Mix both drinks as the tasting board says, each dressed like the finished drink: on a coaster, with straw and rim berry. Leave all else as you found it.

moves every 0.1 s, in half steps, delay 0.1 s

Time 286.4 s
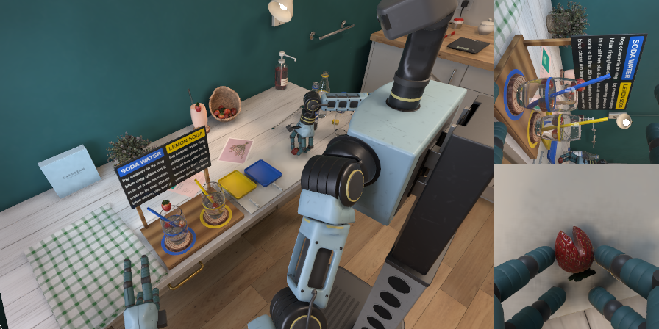C542 R551700502484599493459500591027t518477631i519520631m481517631r481483631e635641493 L433666337472507596503400508112t519566631i519434631m481434631r481566631e520653309

hold
Rt500507498
hold
hold
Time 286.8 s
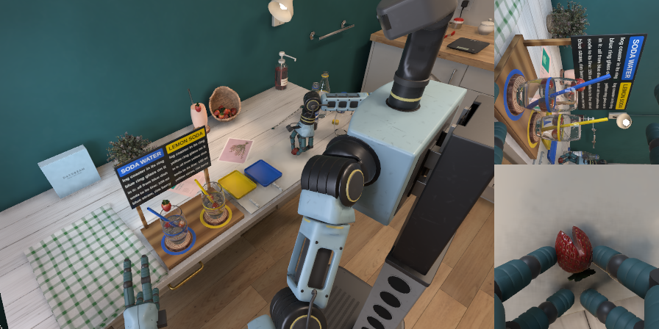C542 R551700502484599493459500591024t518479631i519518631m481510628r481491628e635641493 L433666337472507596503400508112t519566631i519434631m481434631r481566631e520653309

R502476499i500490497
R499454498
R489430488498506501500e490492507
R476422475493512500500
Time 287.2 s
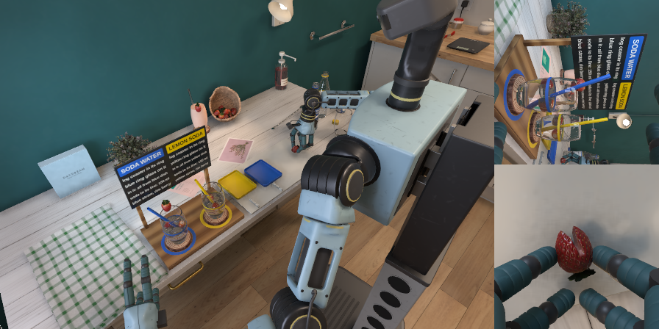C542 R551696502484599493459500591023t518479631i519518631m481509628r481491628e635640493 L433666338472507596503400508112t519566631i519434631m481434631r481566631e520653309

R465432466480530499500
R457450462468546500500
R446464452460560498500
R436468442456568499500
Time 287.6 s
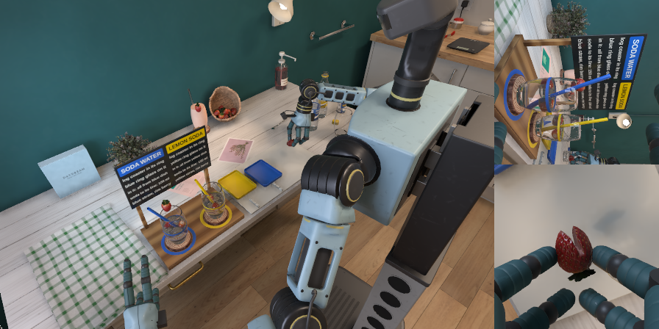C542 R545685496482597484478512597023t518479631i519518631m481509628r481491628e631640494 L433666337472507596503400508112t519566631i519434631m481434631r481566631e520653309

R431466433454570497500
R428466430454572497500
R428466430454572497500e454536471
R428466430454572500500
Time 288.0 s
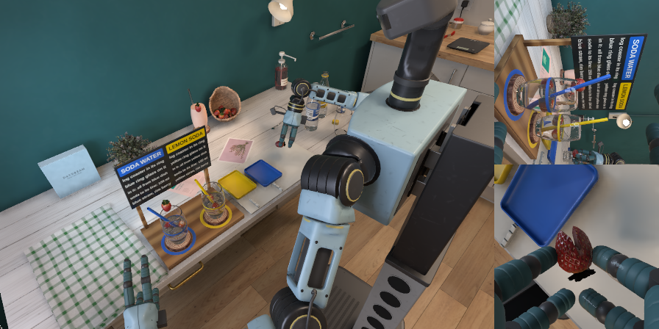C542 R532679484474591468519537591023t518479631i519518631m481509628r481491628e621645492 L433666337472507596503400508112t519566631i519434631m481434631r481566631e520653309

R428466430454572500500
R428464430454572500500
R427466428453570498500
R427466428452568497500
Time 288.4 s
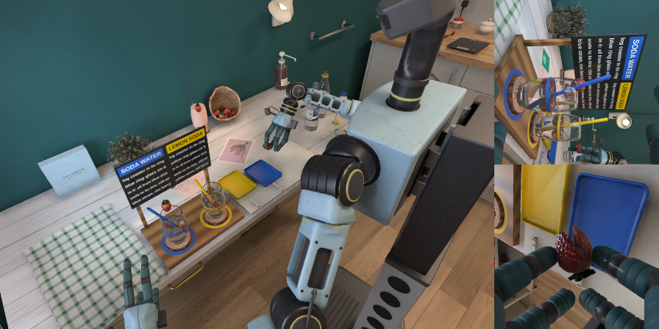C542 R519673472459581459553558562023t518479631i519518631m481509628r481491628e614651486 L433666337472507596503400508112t519566631i519434631m481434631r481566631e521653309

R428466430446560488500e449530453
R428466430439552481500e436524452
R427466431434546477500e427516450
R426466430433544476500e430510451
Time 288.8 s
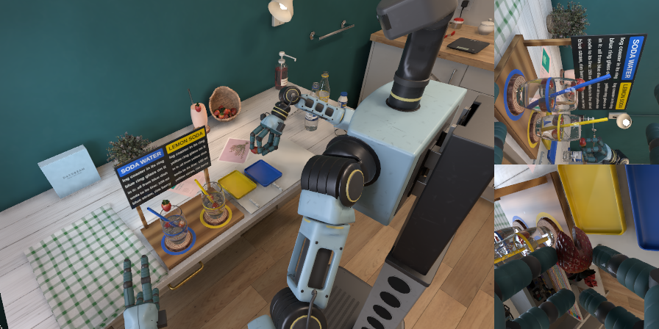C542 R504666458448568448574566512023t518479631i519518631m481509628r481491628e603657476 L433666337472507596503400508112t519566631i519434631m481434631r481566631e521653309

R427466431432542474500e437508446
R428466430430542475500
R428466430430542475500
R428466430432542474500
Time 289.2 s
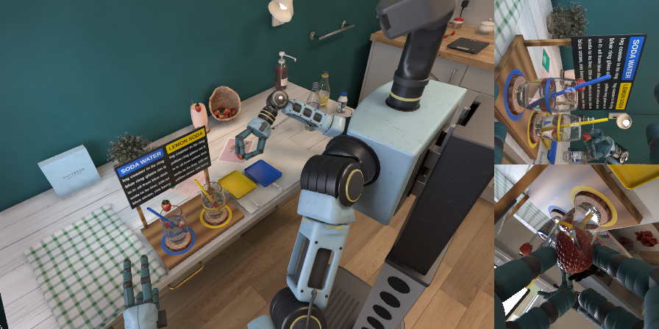C542 R492661447444555438581552473023t518479631i519518631m481509628r481491628e594657470 L433666337472507596503400508112t519566631i519434631m481434631r481566631e521653309

R428466430433542476500
R432468432435540476500
R442472440439538478500e470508431
R452478450447534483500
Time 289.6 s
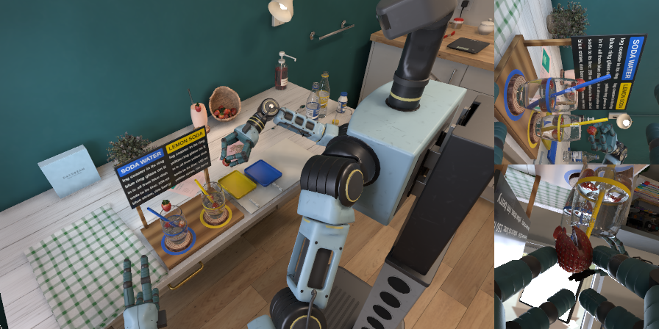C542 R479655435436538433576522439023t518479631i519518631m481509628r481491628e586658459 L433666337472507596503400508112t519566631i519434631m481434631r481566631e521653309

R463486463459526486500e487504460
R470494470472518490500e493498486
R469506468484510494500e488490503
R464518464e480486506
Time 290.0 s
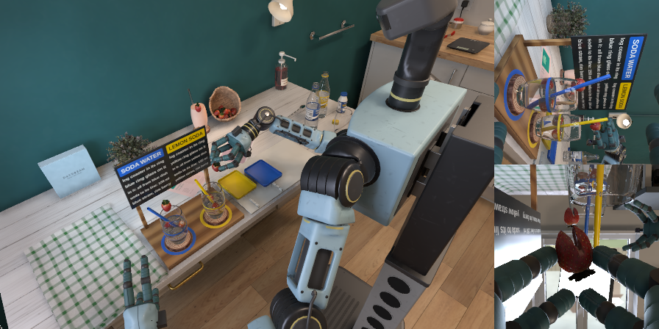C542 R471653428429528436567499426023t518479631i519518631m481509628r481491628e583659451 L433666337472507596503400508112t519566631i519434631m481434631r481566631e521653309

R462524465497502499500e477484501
R467526469e478484500
R481518479e486488500
hold
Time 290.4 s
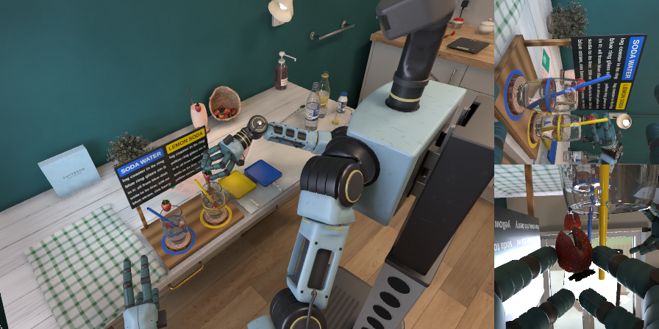C542 R465657422428527436566496425023t518479631i519518631m481509628r481491628e580656452 L433666337472507596503400508112t519566631i519434631m481434631r481566631e521653309

R502502499
hold
hold
hold
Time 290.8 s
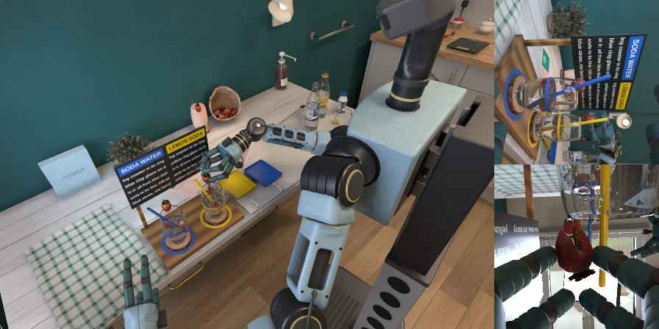C542 R464658422428527436566497425023t518479631i519518631m481509628r481491628e579656452 L433666337472507596503400508112t519566631i519434631m481434631r481566631e521653309

R503502501
R501506502
R501510502
R501510502
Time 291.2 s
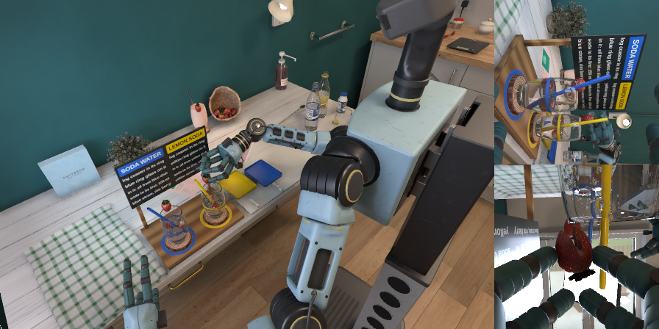C542 R464659422428527436566497425023t518479631i519518631m481509628r481491628e579656452 L433666337472507596503400508112t519566631i519434631m481434631r481566631e521653309

R504510502
R504510502
R502512503
R501512502
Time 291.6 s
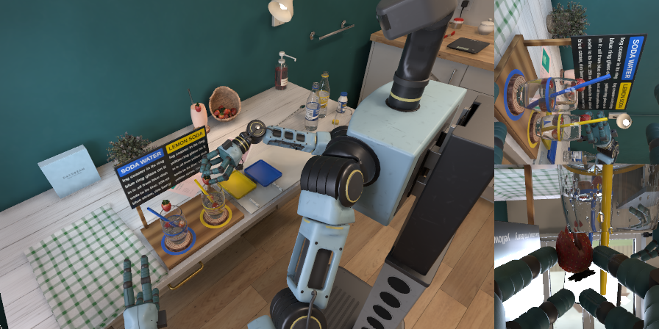C542 R464661422428527436566497425023t518479631i519518631m481509628r481491628e579656452 L433666337472507596503400508112t519566631i519434631m481434631r481566631e521653309

R501512502
R501510502
hold
hold
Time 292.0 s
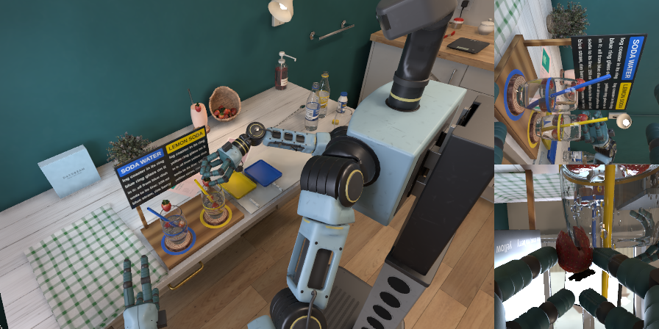C542 R464663422428527436566497425023t518479631i519518631m481509628r481491628e579656452 L433666337472507596503400508112t519566631i519434631m481434631r481566631e521653309

R503500501
hold
hold
hold
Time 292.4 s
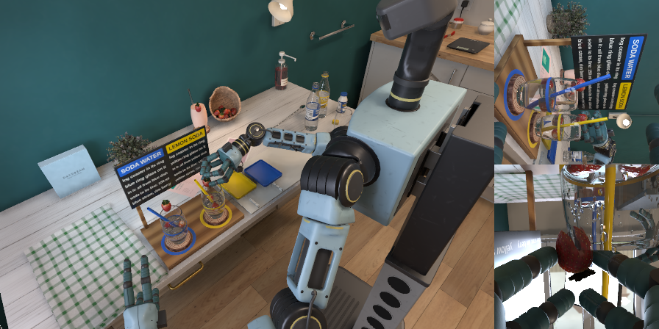C542 R464663422428527436566497425023t518479631i519518631m481509628r481491628e579656452 L433666337472507596503400508112t519566631i519434631m481434631r481566631e521653309

hold
Rt500503499i500495498
Rt500501500i500501500
Rt500498500i500502500m500502500r500498500
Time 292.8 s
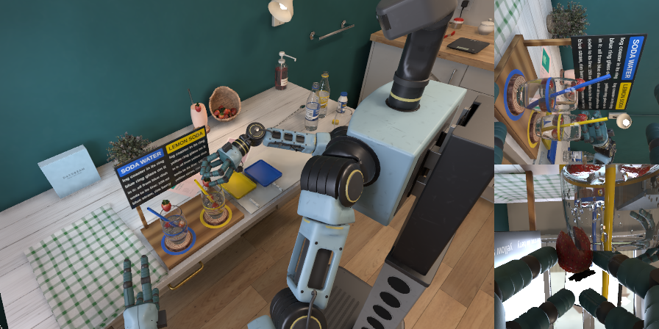C542 R464663422428527436566497425024t518479631i519519631m481509628r481491628e579656452 L433666337472507596503400508112t519566631i519434631m481434631r481566631e521653309

Rt500495500i500504500m500505500r500495500
Rt500493500i500506500m500512502r500488502
Ri500506500m500513502r500487502
Rt500499500i500504500m500511502r500489502
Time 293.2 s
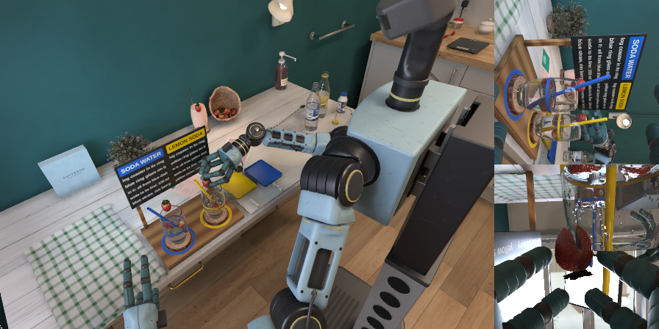C542 R464663422428527436566497425035t518473631i519524631m481516629r481484629e579656452 L433666337472507596503400508112t519566631i519434631m481434631r481566631e521653309

Rm500507502r500492502
R510494508m500504501
R524490518m500503501
R543480531
